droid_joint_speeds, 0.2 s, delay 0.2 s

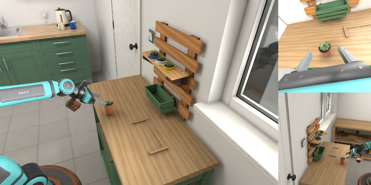R joints -10 -28 133 -32 27 -140, 531 26 130, 79 -11 -61, -14 -99 0, 86. Base. Camera 154 -843 767, 51 67 -54, 80 -61 0

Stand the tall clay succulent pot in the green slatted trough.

[-0.01, 0.00, 0.00, -0.01, 0.01, 0.01, 0.22, 0.000, 0.000, 0.00]
